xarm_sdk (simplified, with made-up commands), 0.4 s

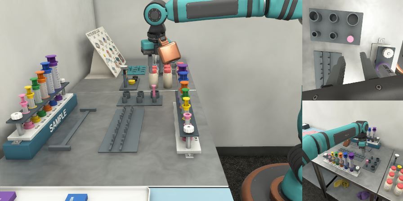R 589 -339 163, 0 -15 -99, -100 8 -1, 32. Camera 941 641 430, -29 -88 -36, -94 33 -4
arm.set_servo_cartesian([589.1, -338.8, 162.7, -179.6, -8.5, -94.9])
arm.set_gripper_position(250)

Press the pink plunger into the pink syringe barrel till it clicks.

arm.set_servo_cartesian([588.6, -374.5, 130.7, -179.8, 0.1, -104.4])
